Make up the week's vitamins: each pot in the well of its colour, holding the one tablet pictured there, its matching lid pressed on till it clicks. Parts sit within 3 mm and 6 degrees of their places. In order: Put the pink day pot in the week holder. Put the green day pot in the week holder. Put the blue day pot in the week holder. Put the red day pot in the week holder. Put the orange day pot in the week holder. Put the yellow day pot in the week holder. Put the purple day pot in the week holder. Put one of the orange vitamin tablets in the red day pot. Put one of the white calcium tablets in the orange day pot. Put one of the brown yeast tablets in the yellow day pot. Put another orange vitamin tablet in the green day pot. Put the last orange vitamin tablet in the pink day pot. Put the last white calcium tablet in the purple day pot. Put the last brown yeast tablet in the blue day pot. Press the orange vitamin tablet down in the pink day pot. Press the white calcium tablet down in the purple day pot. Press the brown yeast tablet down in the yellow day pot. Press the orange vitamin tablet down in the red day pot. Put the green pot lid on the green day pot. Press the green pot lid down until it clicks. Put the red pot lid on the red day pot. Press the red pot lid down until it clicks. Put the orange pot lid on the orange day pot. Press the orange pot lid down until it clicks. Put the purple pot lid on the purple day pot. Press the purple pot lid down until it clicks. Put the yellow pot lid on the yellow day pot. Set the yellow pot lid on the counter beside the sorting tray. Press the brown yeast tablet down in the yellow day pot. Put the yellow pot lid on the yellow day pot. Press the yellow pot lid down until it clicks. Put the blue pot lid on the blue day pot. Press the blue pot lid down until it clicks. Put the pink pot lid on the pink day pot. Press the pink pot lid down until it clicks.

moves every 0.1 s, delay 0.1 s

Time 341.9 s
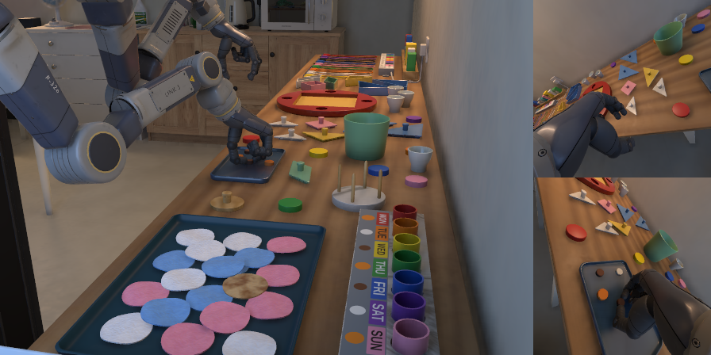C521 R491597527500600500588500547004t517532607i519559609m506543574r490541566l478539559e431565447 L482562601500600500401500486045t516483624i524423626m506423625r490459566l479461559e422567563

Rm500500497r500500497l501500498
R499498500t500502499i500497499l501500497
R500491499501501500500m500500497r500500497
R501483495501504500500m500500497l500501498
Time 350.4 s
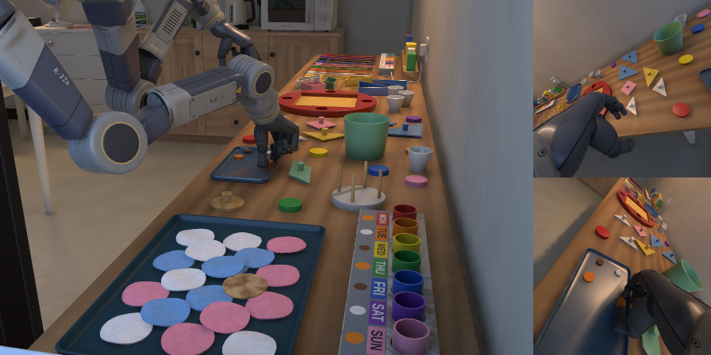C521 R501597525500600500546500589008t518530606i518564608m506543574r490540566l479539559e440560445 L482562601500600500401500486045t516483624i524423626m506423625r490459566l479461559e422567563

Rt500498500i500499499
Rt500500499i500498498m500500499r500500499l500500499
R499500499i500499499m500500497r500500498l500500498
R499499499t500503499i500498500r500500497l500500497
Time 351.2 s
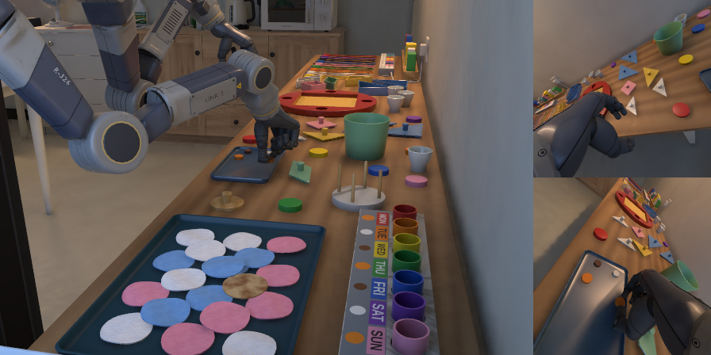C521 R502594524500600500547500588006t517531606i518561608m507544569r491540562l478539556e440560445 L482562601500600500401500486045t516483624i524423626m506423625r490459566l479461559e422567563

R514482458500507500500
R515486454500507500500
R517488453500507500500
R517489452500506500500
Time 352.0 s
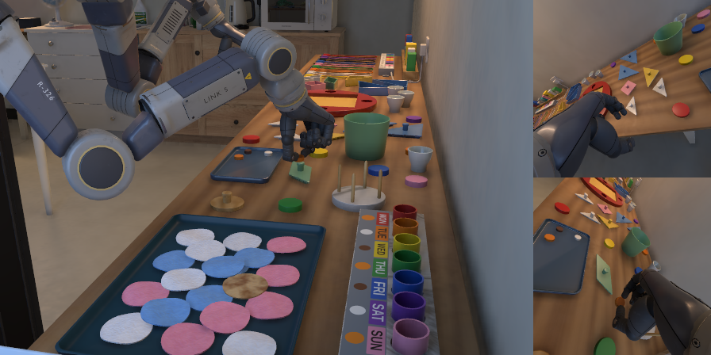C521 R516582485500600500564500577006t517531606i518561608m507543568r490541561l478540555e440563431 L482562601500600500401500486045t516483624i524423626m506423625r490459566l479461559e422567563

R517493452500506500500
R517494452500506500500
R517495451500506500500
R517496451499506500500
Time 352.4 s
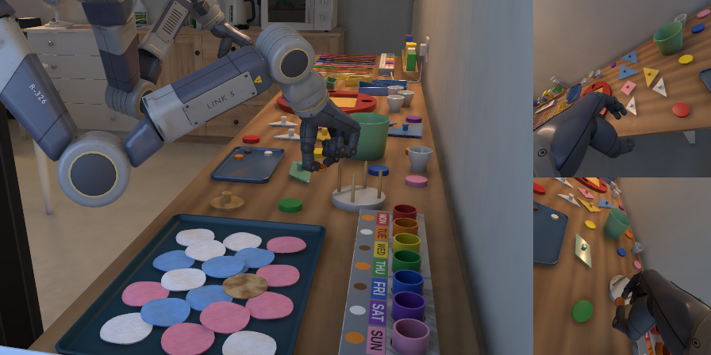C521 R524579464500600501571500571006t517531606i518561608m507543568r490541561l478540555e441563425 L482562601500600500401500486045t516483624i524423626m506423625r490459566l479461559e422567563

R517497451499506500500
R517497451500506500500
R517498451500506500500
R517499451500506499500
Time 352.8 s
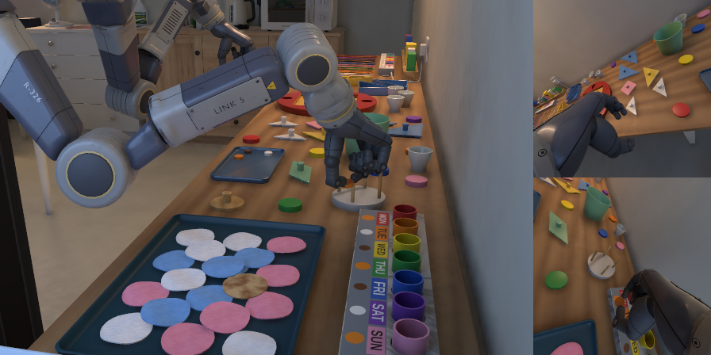C521 R532578442499600500577500564006t517531606i518561608m507543568r490541561l478540555e445560419 L482562601500600500401500486045t516483624i524423626m506423625r490459566l479461559e422567563

R517501451500507499500
R517503452500507500500
R516506454499507500500
R515509458499507499500
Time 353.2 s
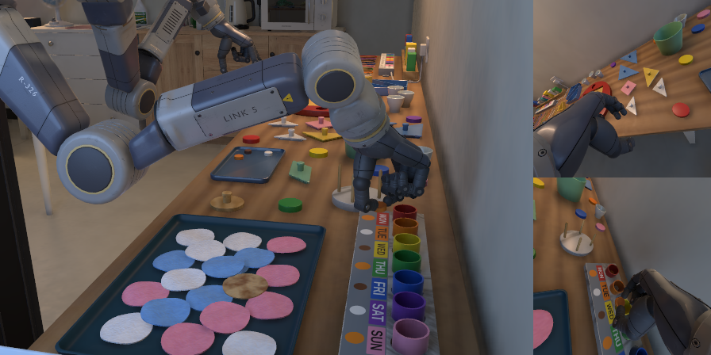C521 R540579420500600501583500556006t517531606i518561608m507543568r490541561l478540555e449555412 L482562601500600500401500486045t516483624i524423626m506423625r490459566l479461559e422567563

R510513469500506499500
R505514481500505500500
R502508491
R500502497499501499500
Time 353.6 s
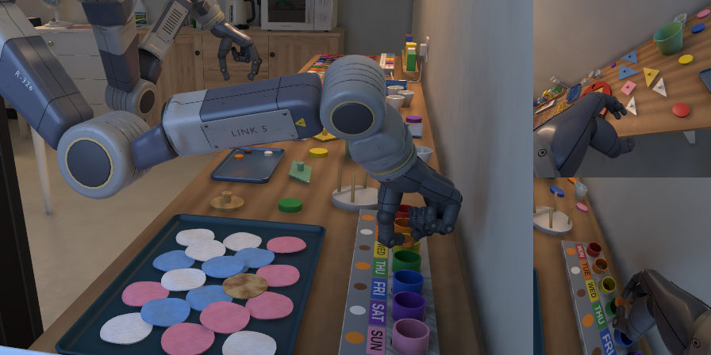C521 R545584406499600501588500548006t517531606i518561608m507543568r490541561l478540555e451552408 L482562601500600500401500486045t516483624i524423626m506423625r490459566l479461559e422567563

hold
hold
R498504500t501502499i501496498
R498509499t501503499i501495498m500501499r500501499l501500499
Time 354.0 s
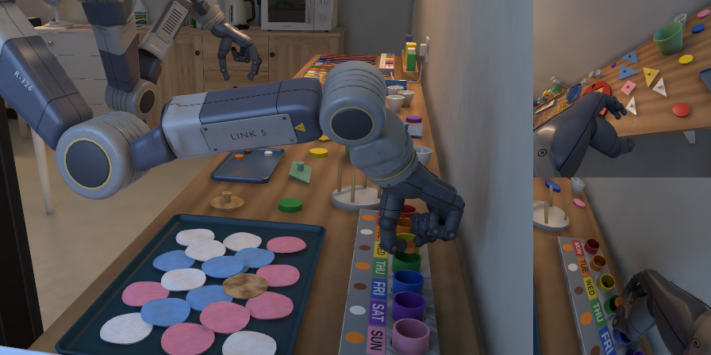C521 R545585405500600500588500547006t517531606i518561608m507543568r490541561l478540555e451552408 L482562601500600500401500486045t516483624i524423626m506423625r490459566l479461559e422567563

R498508499m500501498r500501498l501501498
R498505499i501496498m500500498
R500503500t500501499i500499499m500499500r500499500l500500501
R501502501t500499499i500501500m500499502r500499501
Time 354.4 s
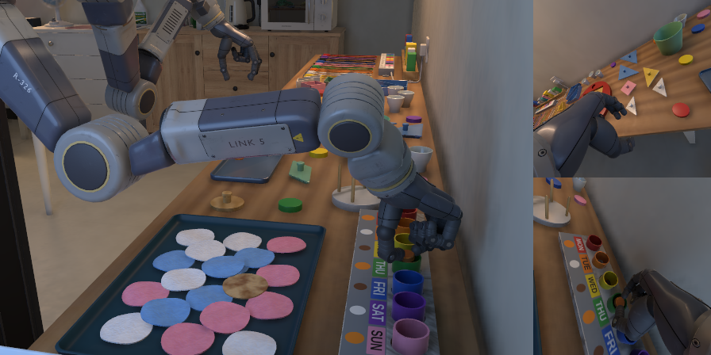C521 R545588405500600500588500547006t518531607i518561608m507544567r490542559l479541554e450553408 L482562601500600500401500486045t516483624i524423626m506423625r490459566l479461559e422567563

Rt500498499i500503500
R499500501t499496501i499504501r500500501
R497493503500498500500t499495501i499505501
R494485508500495500500t499495500i499507500m500500503r500500502l500500502
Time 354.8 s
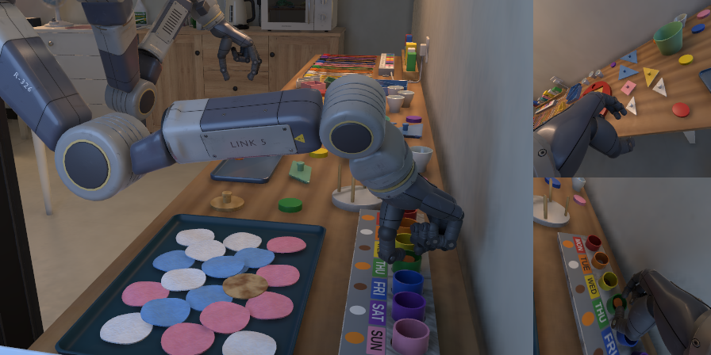C521 R545588405500600500588500547009t518529606i518563607m507543568r490541560l478540555e450553408 L482562601500600500401500486045t516483624i524423626m506423625r490459566l479461559e422567563

R488484522500491500500t500499500m500500504
R482489537500489500500i500502500m500500504r500500502
R478493544501489500500t500501500m500500503r500500502l500500501
R477495546501489501500i500499500r500500502l500500501
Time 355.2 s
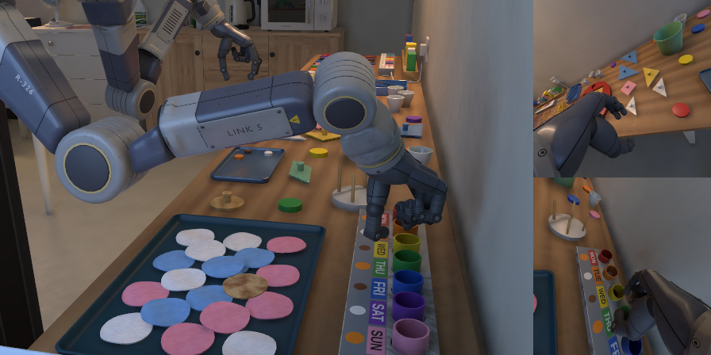C521 R541583415501600500582500557016t518525607i517569608m507543572r490541563l478540557e449555410 L482562601500600500401500486045t516483624i524423626m506423625r490459566l479461559e422567563

R477498546500489501500r500500502
R478499546500490500500r500500502l501500501
R477499546500490500500
R477499546501490500500l501499501
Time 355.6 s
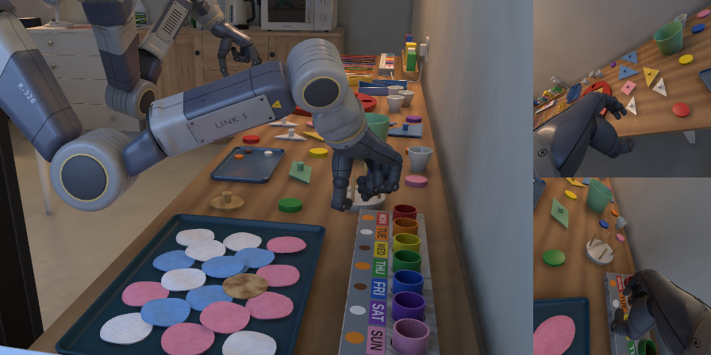C521 R531582436500600500571500570015t518526607i517568608m507543574r490541565l478540558e444560417 L482562601500600500401500486045t516483624i524423626m506423625r490459566l479461559e422567563

R477500545501491500500
R477500545500491500500
R477500545500491500500l500499501
R477501546500491500500
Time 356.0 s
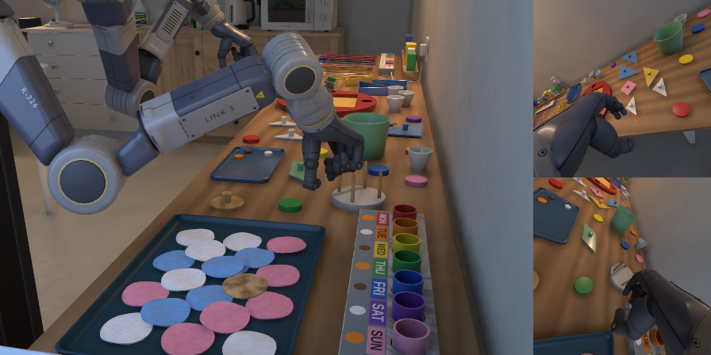C521 R521582457500600500560500580015t518526607i517568608m507543574r490541566l479540559e440564422 L482562601500600500401500486045t516483624i524423626m506423625r490459566l479461559e422567563

R478501546501491500500
R478501546501491500500
R477502545500491501500
R476503545500491501500
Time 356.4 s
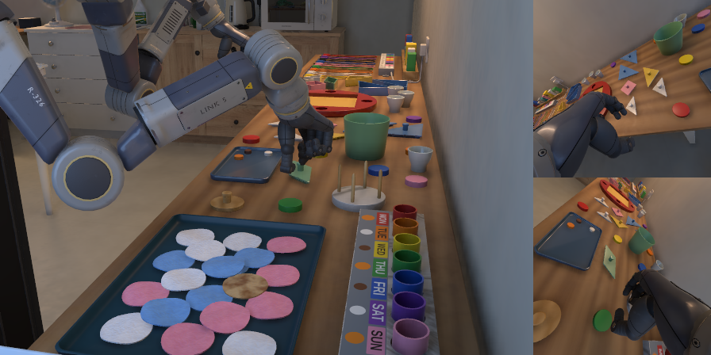C521 R512582478500600500548500588015t518526607i517568608m507543574r490541566l479539560e438565427 L482562601500600500401500486045t516483624i524423626m506423625r490459566l479461559e422567563

R477503546501491500500
R477502546501491499500
R477502545500491500500
R478503545500490500500
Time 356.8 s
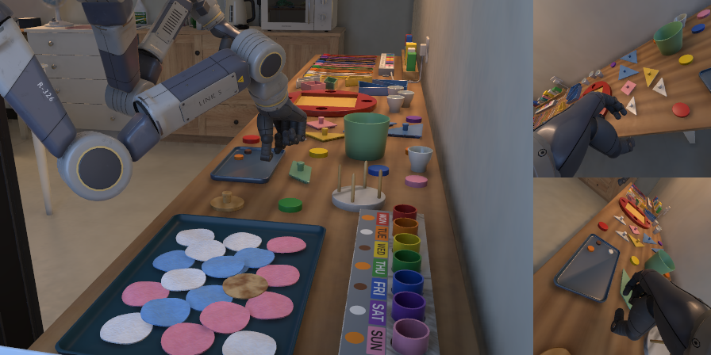C521 R502584499500600500536500593015t518526607i517568608m507543574r490541566l479539560e438564433 L482562601500600500401500486045t516483624i524423626m506423625r490459566l479461559e422567563

R477504546501490500500
R477505545501490500500
R478506543501489500500
R480507541501489500500
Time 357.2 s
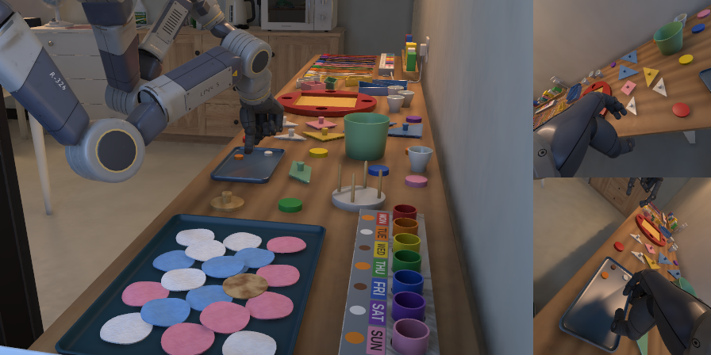C521 R492586520499600500521501598015t518526607i517568608m507543574r490541566l479539560e440561441 L482562601500600500401500486045t516483624i524423626m506423625r490459566l479461559e422567563

R484508531501490499500
R488507521501491499500
R494504510500495500500
hold
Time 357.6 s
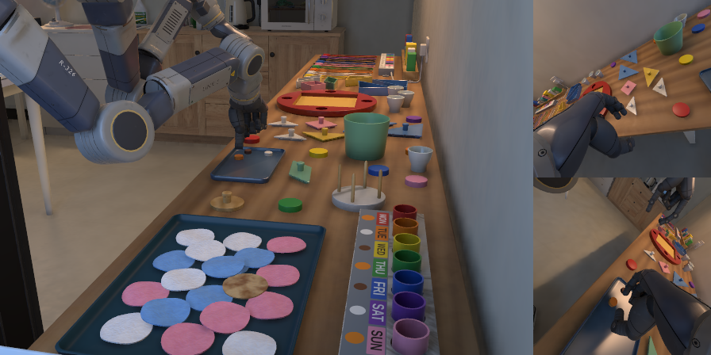C521 R485590535500600500505500600015t518526607i517568608m507543574r490541566l479539560e442557449 L482562601500600500401500486045t516483624i524423626m506423625r490459566l479461559e422567563

hold
hold
hold
R499508499
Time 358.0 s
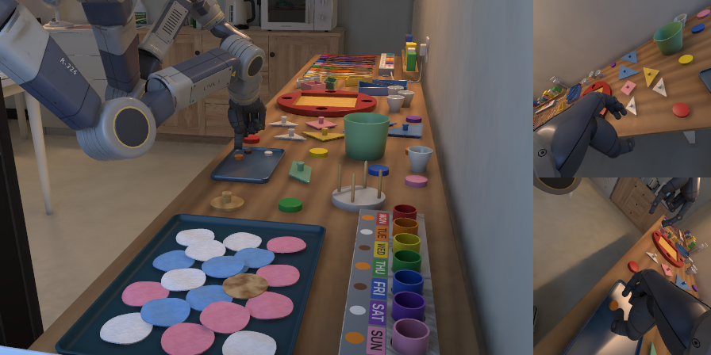C521 R485590536500600500504500600015t518526607i517568608m507543574r490541566l479539560e442557450 L482562601500600500401500486045t516483624i524423626m506423625r490459566l479461559e422567563

R498516499
R498516499
R499510499t500504500i501496500
R499505499t500505500i501495500
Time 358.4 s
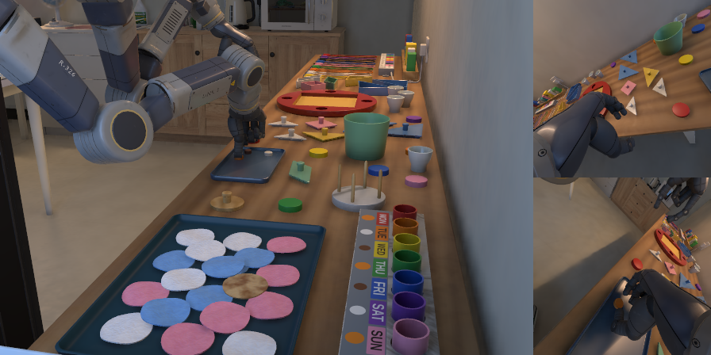C521 R485595536500600500504500600015t518526607i517568608m507543574r490541566l479539560e441558449 L482562601500600500401500486045t516483624i524423626m506423625r490459566l479461559e422567563

R499502500i500495500
Ri500495500
Rt500501500i500495500
Rt500498499i500499499
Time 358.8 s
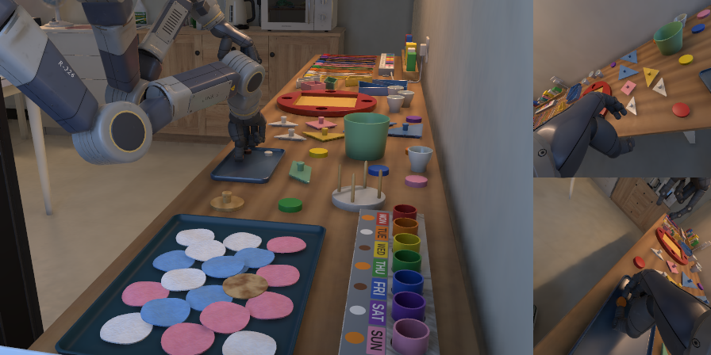C521 R485597536500600500504500600007t518530607i518563608m507543574r490541566l479539560e441558449 L482562601500600500401500486045t516483624i524423626m506423625r490459566l479461559e422567563

Rt500500499i500499499m500500499r500500499l500501498
Rm500500497r500500497l501500497
R499498499t500502499i500497499l501500497
R499492498500502500500m500500497r500500497l500500498
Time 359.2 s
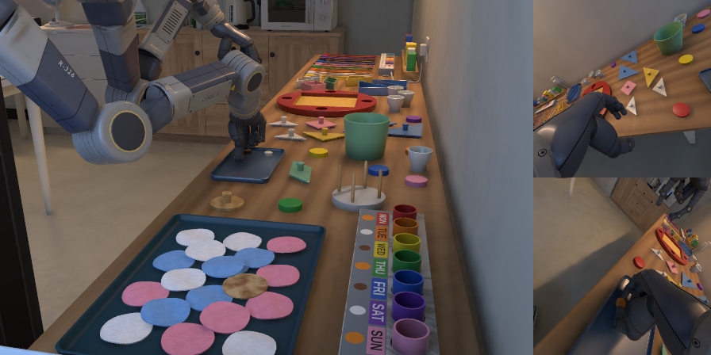C521 R485597536500600500504500600007t517530606i518561607m507543573r490541565l479539558e441558449 L482562601500600500401500486045t516483624i524423626m506423625r490459566l479461559e422567563

R500485495500505500500m500500497l500501498
R503482486500510500500r500501498
R506482477500516500500
R508484469500518500500
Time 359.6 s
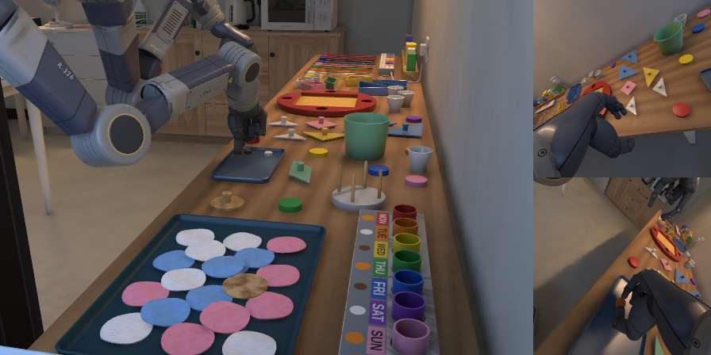C521 R486592533500600500512500599007t517530606i518561607m507543569r490541562l479540555e440559447 L482562601500600500401500486045t516483624i524423626m506423625r490459566l479461559e422567563

R510486463500518500500
R512489458500518500500
R513491455500518500500
R513492454500518500500
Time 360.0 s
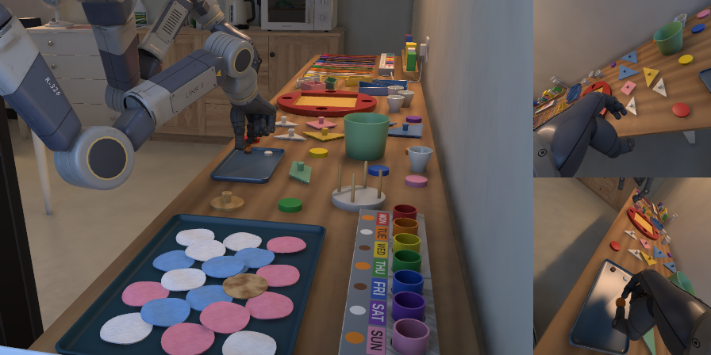C521 R490586517500600501539500592007t517530606i518561607m507543569r490541561l479540555e435565439 L482562601500600500401500486045t516483624i524423626m506423625r490459566l479461559e422567563

R514492452499518500500
R515493451499517500500
R514494450499517500500
R514494450499517500500
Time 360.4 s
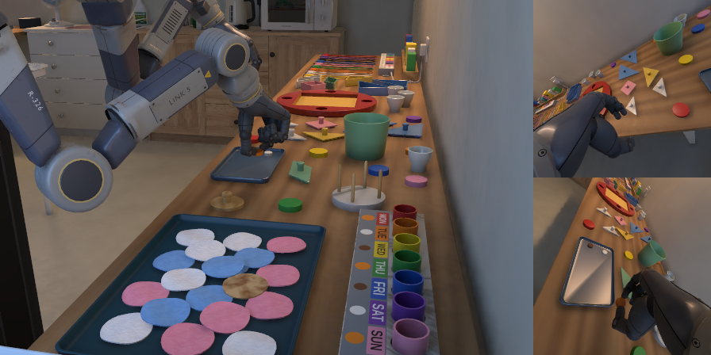C521 R497582496500600501563500578007t517530606i518561607m507543569r490541561l479540555e430569432 L482562601500600500401500486045t516483624i524423626m506423625r490459566l479461559e422567563

R514495450500517500500
R515496450500517500500
R515496450499517500500
R514497450499517500500
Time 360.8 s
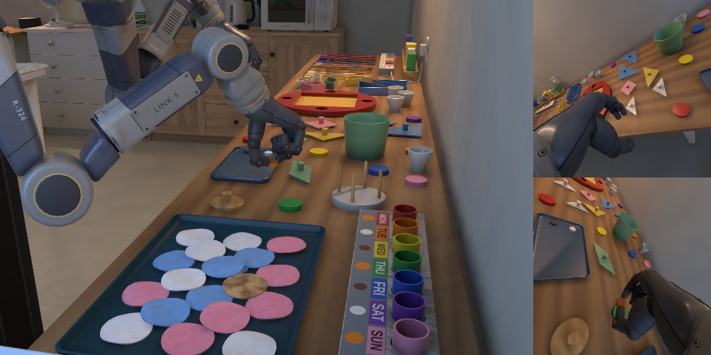C521 R503580473500600501581500558007t517530606i518561607m507543569r490541561l479540555e426571427 L482562601500600500401500486045t516483624i524423626m506423625r490459566l479461559e422567563

R514497450500516500500
R514497450500516500500
R515497450499517500500
R515498450499517500500
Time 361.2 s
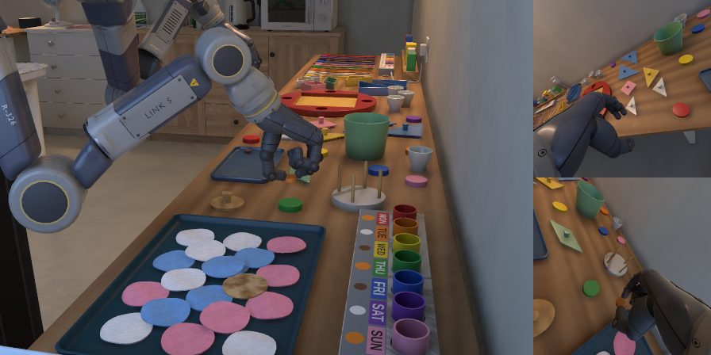C521 R509579454500600501592500538007t517530606i518561607m507543569r490541561l479540555e425572424 L482562601500600500401500486045t516483624i524423626m506423625r490459566l479461559e422567563

R514499450500517499500
R514499450500517499500
R514499450499517500500
R515499450499517500500
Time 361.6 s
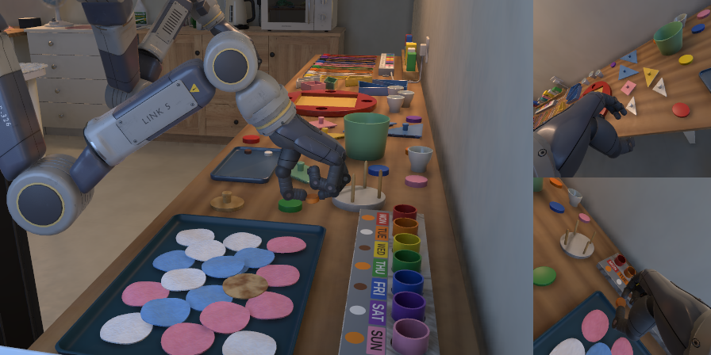C521 R517579429500600501600500509007t517530606i518561607m507543569r490541561l479540555e427571422 L482562601500600500401500486045t516483624i524423626m506423625r490459566l479461559e422567563

R515500450500517500500
R514500450500517500500
R514501450500518499500
R514502451499518499500
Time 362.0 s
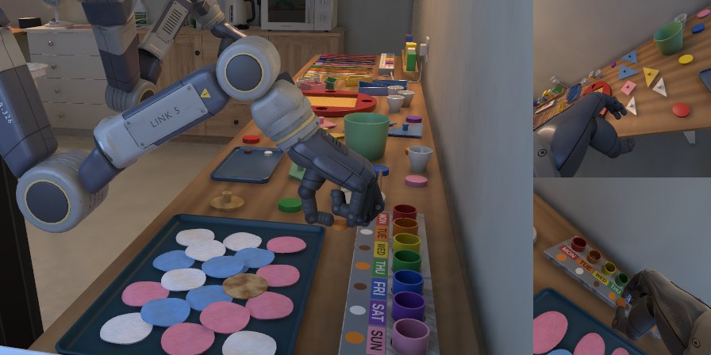C521 R524579406499600501599501483007t517530606i518561607m507543569r490541561l479540555e433568418 L482562601500600500401500486045t516483624i524423626m506423625r490459566l479461559e422567563

R513502452499518500500
R513502454500518500500
R512503457500518499500
R511505460499518499500
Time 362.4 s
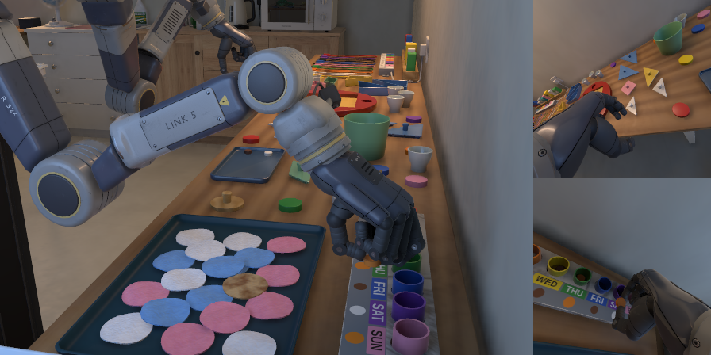C521 R530580385499600501590501456007t517530606i518561607m507543569r490541561l479540555e439563414 L482562601500600500401500486045t516483624i524423626m506423625r490459566l479461559e422567563

R510506464499518500500
R507508473499518500500
R505509481499516499500
R502505491500509499500
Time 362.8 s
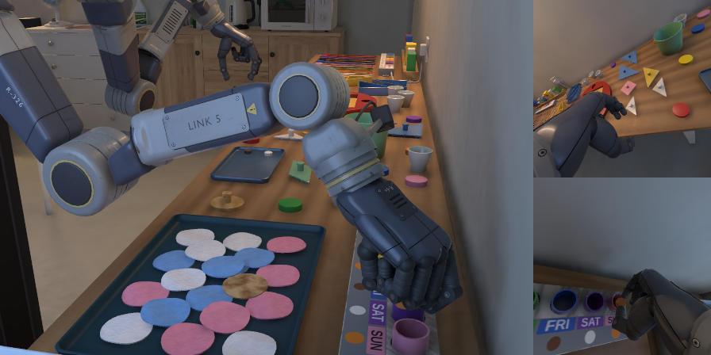C521 R534583369500600500574500433007t517530606i518561607m507543569r490541561l479540555e445558411 L482562601500600500401500486045t516483624i524423626m506423625r490459566l479461559e422567563

R500501497
hold
R499499500499500500500
hold
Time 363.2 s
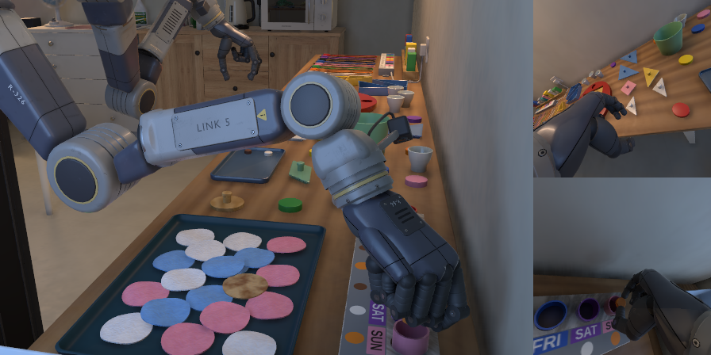C521 R535585367500600500568500427007t517530606i518561607m507543569r490541561l479540555e446557411 L482562601500600500401500486045t516483624i524423626m506423625r490459566l479461559e422567563

R499500500500500500500
R499501500t500502499i500497499m500501500
R499505501t500505498i501494497m500501499r500500499l500500499
R499509501t501509497i502491496m500501498r500501498l500501498
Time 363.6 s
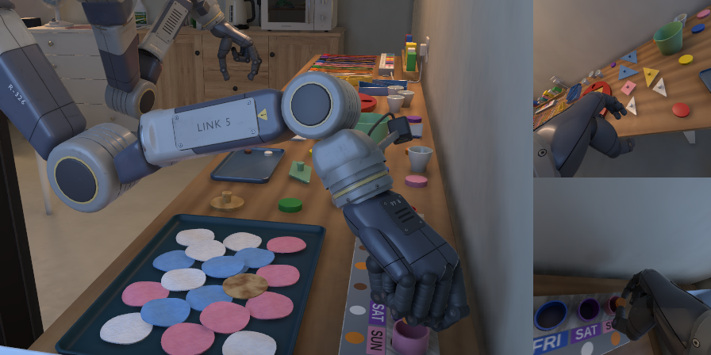C521 R535585367500600500568500427007t517530606i518561608m507543568r490541561l479540555e446557411 L482562601500600500401500486045t516483624i524423626m506423625r490459566l479461559e422567563

R499508500m500500497r500500497
R499504500t500507497i501492497m500500498r500500498
R500502499t500502499i500498499m500500501r500500501l500499500
R501502498t500499500i500501500m500500502r500500502l500499501
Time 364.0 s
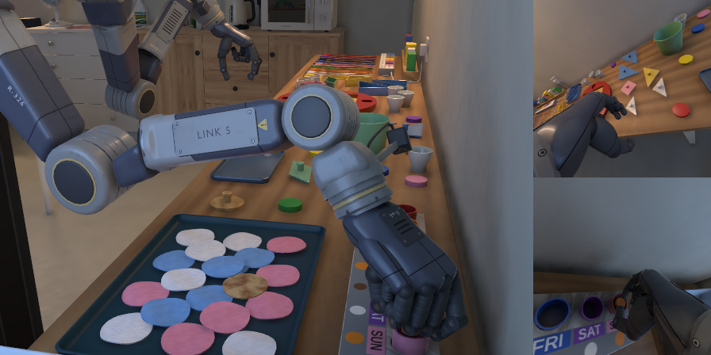C521 R535588367500600500568500427007t518531607i518560608m507544566r490542558l478541553e446558411 L482562601500600500401500486045t516483624i524423626m506423625r490459566l479461559e422567563

Rt500497500i500503500
R499500499t500496500i499504500
R498494503500497500500t500495501i499505500
R497488509500494500500t500496500i499505500m500500502r500499502l500500502
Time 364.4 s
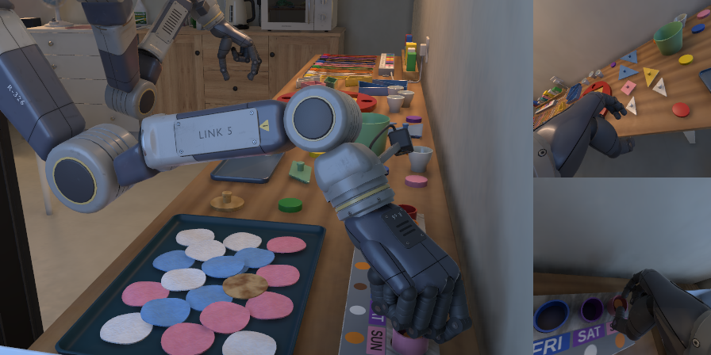C521 R536588367500600500568500427010t517529607i518563608m507544568r490542560l478540554e446558411 L482562601500600500401500486045t516483624i524423626m506423625r490459566l479461559e422567563

R494488524500491500500t500499499m500500504r500499503l501499502
R490492539500488500500t500501499i500501500m500499505r500499503l501499504
R489496547501487500500
R489497549501487500500m500500502r500500502
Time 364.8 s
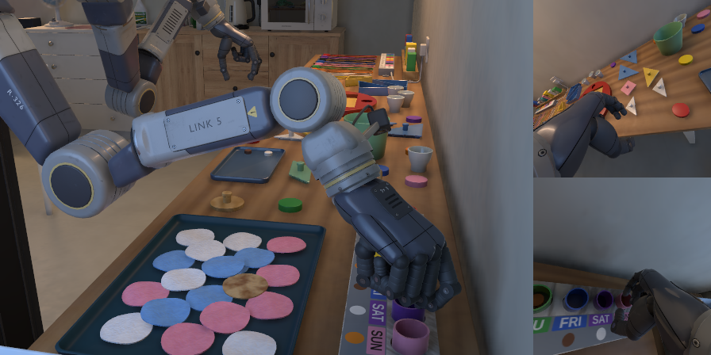C521 R534584377500600499578499437015t517526606i517567608m507544571r490540563l479539557e443561414 L482562601500600500401500486045t516483624i524423626m506423625r490459566l479461559e422567563

R489498549500488500500r500500502l500500501
R489499550500489500500m500500501l500500501
R488499550501489500500
R488499549501489500500
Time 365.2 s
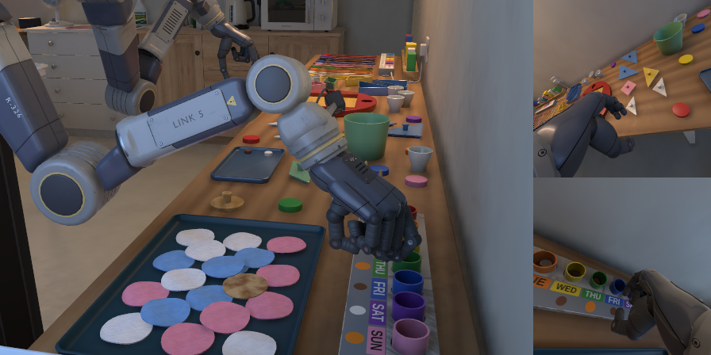C521 R529583400500600499588499453014t518527606i517567608m507543573r490540565l479539559e436566420 L482562601500600500401500486045t516483624i524423626m506423625r490459566l479461559e422567563

R488499549500490501500
R489499549500490500500
R489500549501490500500
R489500549501490500500
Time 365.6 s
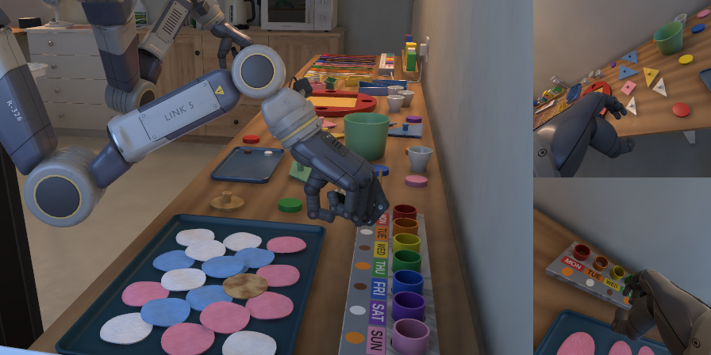C521 R525583422500600499595499467013t518527606i517567608m507543574r490540566l479539559e431569424 L482562601500600500401500486045t516483624i524423626m506423625r490459566l479461559e422567563

R489500549500491500500
R488500550500491500500
R488500550501490500500
R489500549501490500500
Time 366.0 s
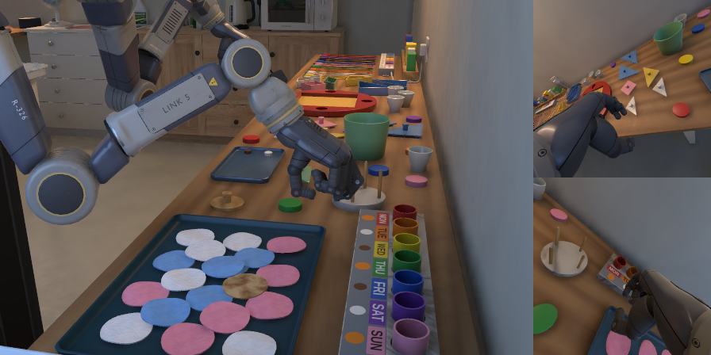C521 R521583442501600499598499480013t518527606i517567608m507543574r490540566l479539559e429570428 L482562601500600500401500486045t516483624i524423626m506423625r490459566l479461559e422567563

R489501549500490500500
R489501549500490500500
R489500549501490500500
R488501549501490500500
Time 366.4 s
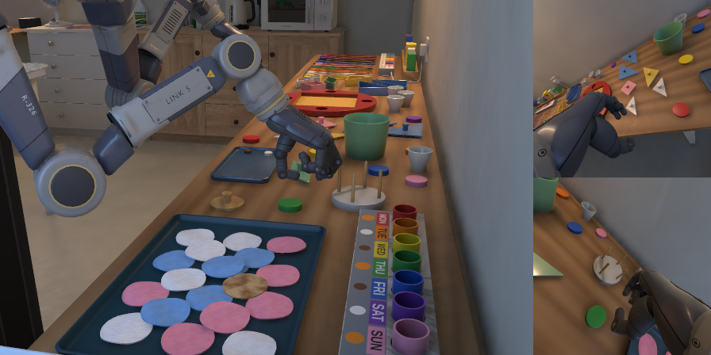C521 R516584465500600500600500495013t518527606i517567608m507543574r490540566l479539559e429569432 L482562601500600500401500486045t516483624i524423626m506423625r490459566l479461559e422567563

R488501549500490500500
R488501549500490500500
R489501550501490500500
R489502550501490500500
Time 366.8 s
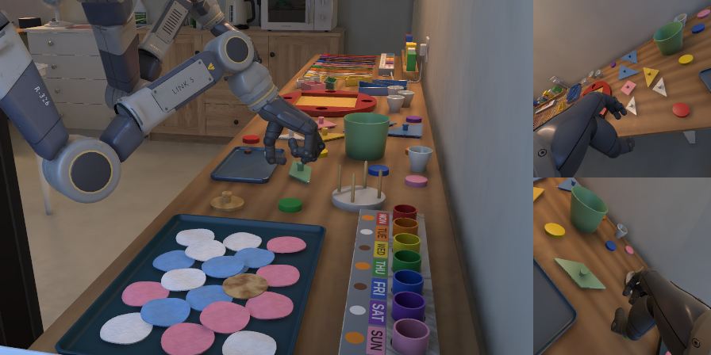C521 R511584490500600500599500513013t518527606i517567608m507543574r490540566l479539559e432567438 L482562601500600500401500486045t516483624i524423626m506423625r490459566l479461559e422567563

R488502549500490500500
R488502549500489500500
R489502549501489500500
R489503548501489499500
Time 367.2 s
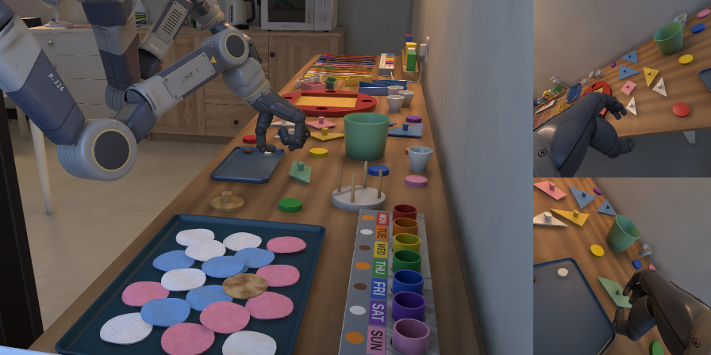C521 R506586513500600499596501529013t518527606i517567608m507543574r490540566l479539559e436562447 L482562601500600500401500486045t516483624i524423626m506423625r490459566l479461559e422567563

R489504547501488499500
R489505544501487500500
R491506534501488500500
R494506523500490500500
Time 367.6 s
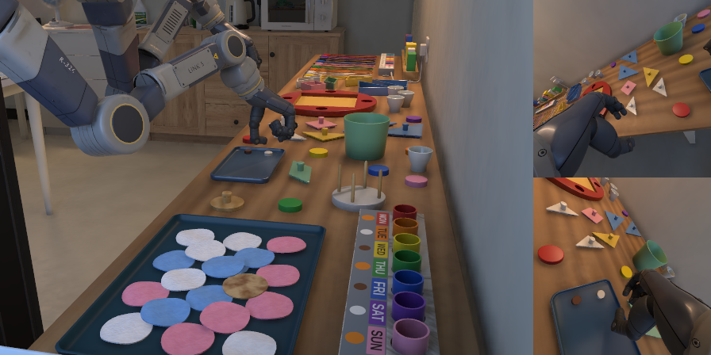C521 R502588534500600500589500546013t518527606i517567608m507543574r490540566l479539559e439556456 L482562601500600500401500486045t516483624i524423626m506423625r490459566l479461559e422567563

R497503511500494500500
hold
hold
hold
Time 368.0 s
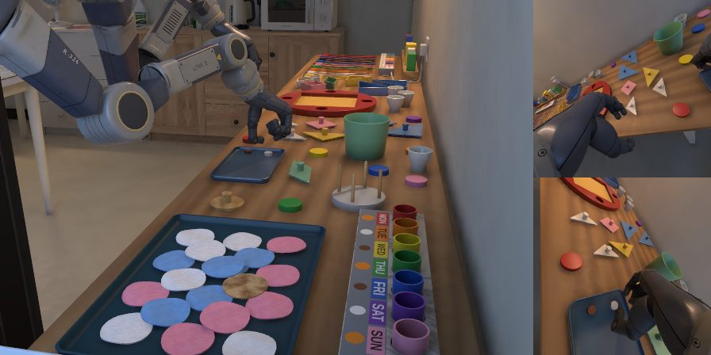C521 R501590541500600500584501554013t517527606i517567608m507543574r490540566l479539559e440553459 L482562601500600500401500486045t516483624i524423626m506423625r490459566l479461559e422567563

hold
R495495496498500504500
R490492494495499507500
R490498494495500508500
